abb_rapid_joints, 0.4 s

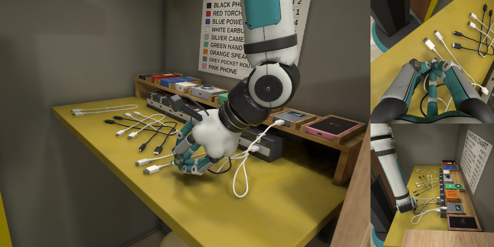R joints 48 77 88 22 54 -63, 352 -211 39, -17 62 -77, 98 1 -20, 7, tips 0 -11 146, 9 -3 145, 6 9 146, -6 11 146, -11 -5 146. Torso joints 964. Base. Camera 28 -582 300, 62 71 -34, 77 -64 5
MoveAbsJ [47.7,76.8,88.3,21.5,53.5,-63.2], vmax, fine, tool0;
g_MoveTo 6.8;
Set_thumb [0.0,-11.2,145.9];
Set_index [8.8,-3.0,145.5];
Set_middle [6.1,8.9,145.8];
Set_ring [-6.2,10.6,146.0];
Set_little [-10.5,-5.3,145.8];
Set_torso [963.7];
Set_base [0.0,0.0,0.0];

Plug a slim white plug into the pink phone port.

MoveAbsJ [52.2,75.7,90.0,28.2,52.2,-62.0], vmax, fine, tool0;
g_MoveTo 0.0;
Set_thumb [0.0,-7.1,143.5];
Set_index [1.9,-1.0,141.4];
Set_middle [2.0,3.0,141.7];
Set_ring [-2.2,2.7,141.0];
Set_little [-3.0,-0.8,141.8];
Set_base [0.0,0.1,0.0];
